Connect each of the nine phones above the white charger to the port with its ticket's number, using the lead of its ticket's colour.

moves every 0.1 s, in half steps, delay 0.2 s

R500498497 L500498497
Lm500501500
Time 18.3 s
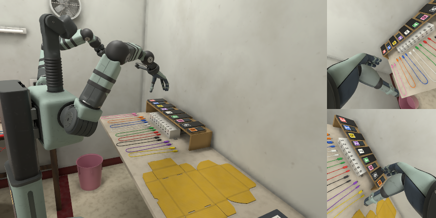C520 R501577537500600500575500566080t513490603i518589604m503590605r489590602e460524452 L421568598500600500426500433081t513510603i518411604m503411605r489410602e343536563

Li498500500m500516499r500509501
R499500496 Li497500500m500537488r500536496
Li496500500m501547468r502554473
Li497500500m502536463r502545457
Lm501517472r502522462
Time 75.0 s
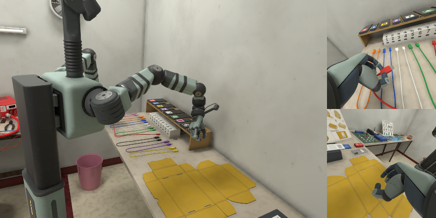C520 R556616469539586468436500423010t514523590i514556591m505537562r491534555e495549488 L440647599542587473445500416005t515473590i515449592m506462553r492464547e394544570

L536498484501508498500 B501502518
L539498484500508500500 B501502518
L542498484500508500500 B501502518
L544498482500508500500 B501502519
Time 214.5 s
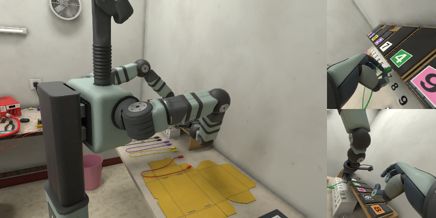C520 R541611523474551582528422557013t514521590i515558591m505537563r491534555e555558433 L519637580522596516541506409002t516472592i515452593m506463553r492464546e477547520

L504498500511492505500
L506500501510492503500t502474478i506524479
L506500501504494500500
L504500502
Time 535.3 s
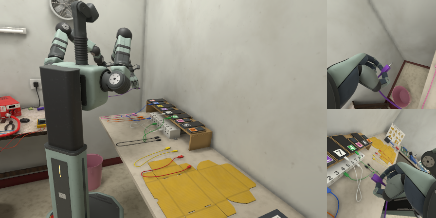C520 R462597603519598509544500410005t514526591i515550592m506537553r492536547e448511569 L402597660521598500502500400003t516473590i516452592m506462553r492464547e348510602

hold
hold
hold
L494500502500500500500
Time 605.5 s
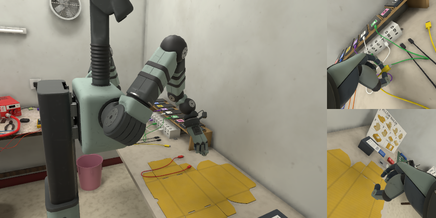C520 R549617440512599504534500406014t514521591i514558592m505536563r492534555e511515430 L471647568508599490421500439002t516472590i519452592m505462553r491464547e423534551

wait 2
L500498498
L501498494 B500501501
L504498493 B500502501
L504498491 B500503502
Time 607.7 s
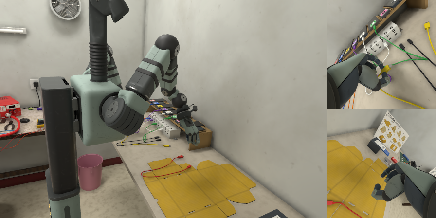C520 R543617459511599504540500408014t514521591i514558592m505536563r492534555e505515448 L472647567507599490421500439002t516472590i519452592m505462553r491464547e420535565

L527498464500504500500 B502516510
L528498463500504500500 B502516510
L527498460500504500500 B502516509
L530498459500504500500 B502516509
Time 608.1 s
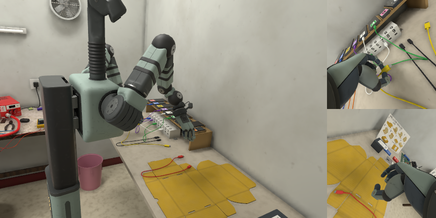C520 R539617470511599505542500409014t514521591i514558592m505536563r492534555e502515456 L471647568507599490421500439002t516472590i519452592m505462553r491464547e420535571

L528498461500504500500 B502517510
L528498461500504500500 B502517510
L528500461500504500500e548502489 B502517510
L529500461501504498500 B502517510
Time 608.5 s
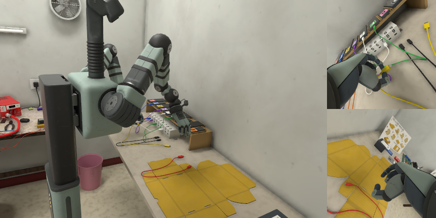C520 R535617480511599505545500411014t514521591i514558592m505536563r492534555e499515465 L471647567507599490421500439002t516472590i519452592m505462553r491464547e424535575

L529498462501504498500 B502517510
L530498460500504500500 B502516509
L528498460 B502516509
L528498462500504500500 B502516510
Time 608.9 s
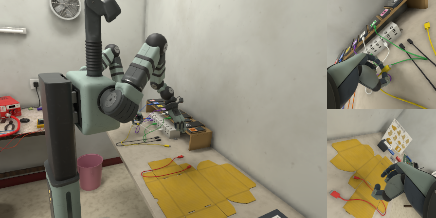C520 R531617490511599505548499412014t514521591i514558592m505536563r492534555e495515474 L471647568508599490421500439002t516472590i519452592m505462553r491464547e427535579

L528498464500504500500 B502516510
L525500465500504500500 B502516509
L525500465500504500500 B502515508
L525498467502504501500 B502515508
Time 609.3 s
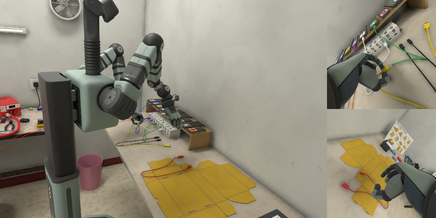C520 R527617499511599506550500414014t514521591i514558592m505536563r492534555e491515482 L472647567508599490421500439002t516472590i519452592m505462553r491464547e433534579

L525498467502504501500 B502514509
L523498467 B502513508
L522498470500502500500 B501513507
L522498471500504500500 B501513507
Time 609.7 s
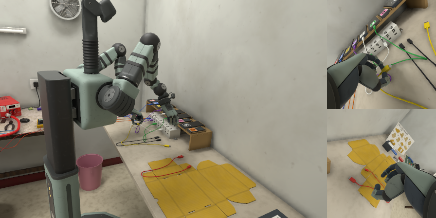C520 R523617507511599506552500415014t514521591i514558592m505536563r492534555e488515490 L472647567508599490421500439002t516472590i519452592m505462553r491464547e437533578

L517500473 B501512507
L516500475500502500500 B502510507
L517498477500502500500 B501509506
L517498479 B501509505
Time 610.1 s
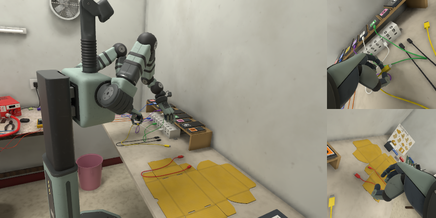C520 R519617514511599506554500416014t514521591i514558592m505536563r492534555e484515496 L471647567508599490421500439002t516472590i519452592m505462553r491464547e439533576

L515498478500502500500 B501509504
L512498481 B501508504
L510500485500502500500 B501506504
L509500487 B501505504
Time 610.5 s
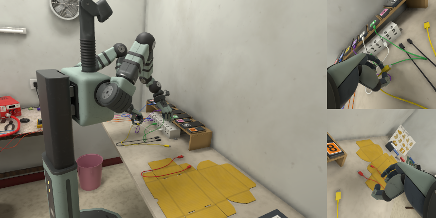C520 R517617518510599507555500417014t514521591i514558592m505536563r492534555e482515501 L472647567508599490421500439002t516472590i519452592m505462553r491464547e439533575

L508498488 B501504503
L505498489 B500504502
L502498492
L501498494 B500502501
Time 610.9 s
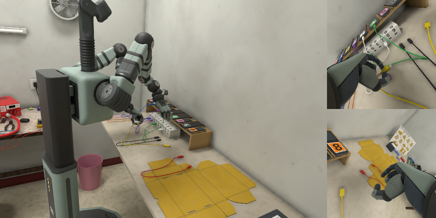C520 R515617522510599507556500417014t514521591i514558592m505536563r492534555e480515504 L472647568507599490421500438002t516472590i519452592m505462553r491464547e439533575

hold
hold
L498500499500502500500
hold
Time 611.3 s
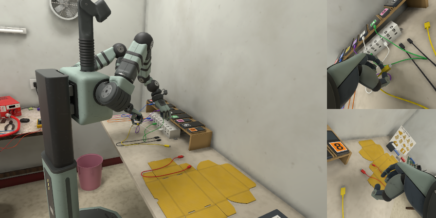C520 R514617523510599507557500418014t514521591i514558592m505536563r492534555e480515504 L471647567508599490421500438002t516472590i519452592m505462553r491464547e439533574

hold
R497514505500506500500t500499500i500501500
R497532514501514498500
R496552525501522498500
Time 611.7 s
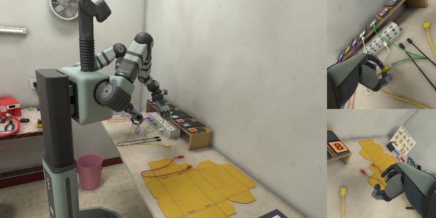C520 R514617523510599507556500417014t514521591i514558592m505536563r492534555e480515504 L471647567507599490421500439002t516472590i519452592m505462553r491464547e439533575

R494568533501528498500e537576551
R493582535501532498500e541594551
R496588534501534498500e536606548
R495590527502534496500e525606542
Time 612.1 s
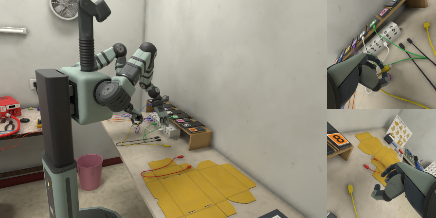C520 R513630529512599505540500408015t514520591i514559592m505536563r492534555e484526513 L471647567507599490421500439002t516472590i519452592m505462553r491464547e439533575

R494588520502532496500
R497578510501522498500
R499566502501510498500
R499550497
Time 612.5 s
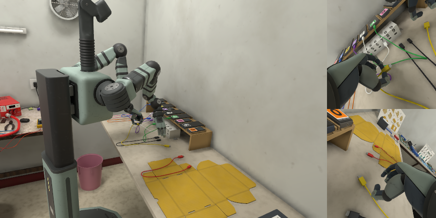C520 R513650535515599502516499401015t514520591i514559592m505536563r492534555e490548522 L471647567507599490421500439002t516472590i519452592m505462553r491464547e439533575

R498534499502500501500
R498516499
R499504497
hold
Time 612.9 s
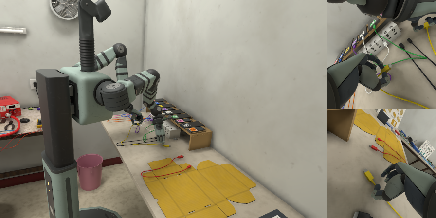C520 R513660535515599502513500401015t514520591i514559592m505536563r492534555e490559525 L471647567507599490421500439002t516472590i519452592m505462553r491464547e439533575

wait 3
R498498499
hold
R498498499
hold
hold
R507502499501506498500
R514506498501512498500
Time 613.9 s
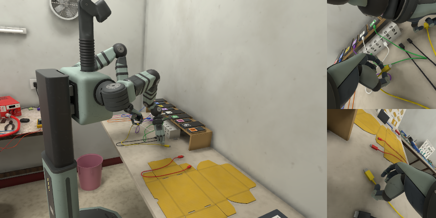C520 R513660535515599502514500401015t514520591i514559592m505536563r492534555e490560525 L471647567507599490421500439002t516472590i519452592m505462553r491464547e439533575

R519510498499516497500
R519514498499516497500
R510516498501510498500
R503514499
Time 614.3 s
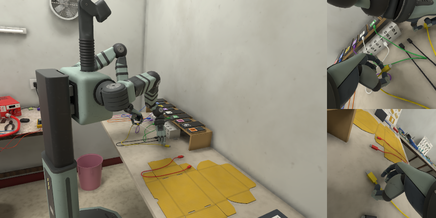C520 R515662535516599501506500400015t514520591i514559592m505536563r492534555e491563525 L471647567507599490421500439002t516472590i519452592m505462553r491464547e439533575

R499510497
R498506499
R499506497
R499504497
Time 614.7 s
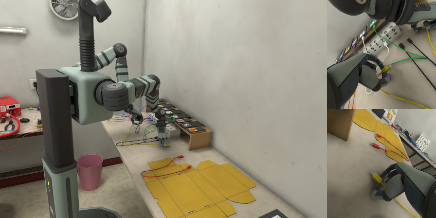C520 R517665535517599500501500400015t514520591i514559592m505536563r492534555e491567525 L471647567507599490421500439002t516472590i519452592m505462553r491464547e439533575

hold
R499500497t500502500i500498500
Rt500505500i500495500
hold
Ri500495500
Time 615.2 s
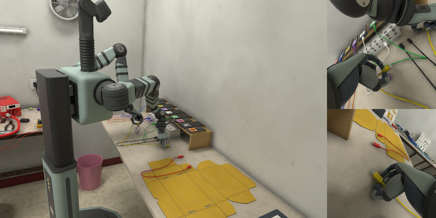C520 R517666536517599500501500400015t514520590i514559592m505536563r492534555e491568525 L471647567507599490421500439002t516472590i519452592m505462553r491464547e439533575

Ri501495500
Ri501495500
Rt500502500i500495500
Rt500499499i500499499 Lt503490495
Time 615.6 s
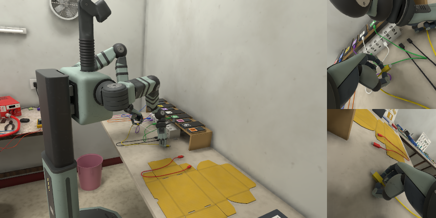C520 R517666536517599500501500400007t514525590i515553592m505536563r492534555e491568525 L471647567507599490421500439002t516472590i519452592m505462553r491464547e439533575

Rt500502499i500497498m500500498r500500498
Rt501503498m500500497
Rt501505498i501496498r500500497
Rt501505499m500500497
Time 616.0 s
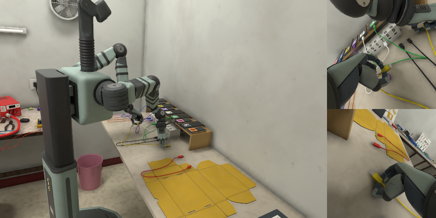C520 R517666535517599500501500400006t514524590i515551591m505536562r492534555e491568525 L471647567507599490421500439002t516472590i519452592m505462553r491464547e439533575

Ri501495498m500500497r500500498
Rt500503499i500496499r500500498
R499500497i500497499m500500497r500500498
Rr500500498
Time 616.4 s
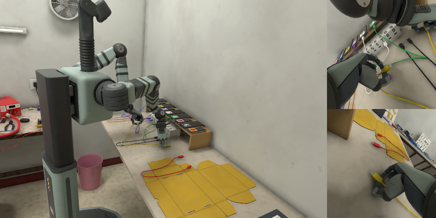C520 R517666536517599500501500400005t515526590i515550591m505536558r492534552e491568525 L471647567507599490421500439002t517472590i519452592m505462553r491464547e439533575

Rr500501498
Rm500501499
Ri501496498
R499498497t501505499i501495498 L501496498
R498484499t501508497i502492496r500501499 L505484503500502500500
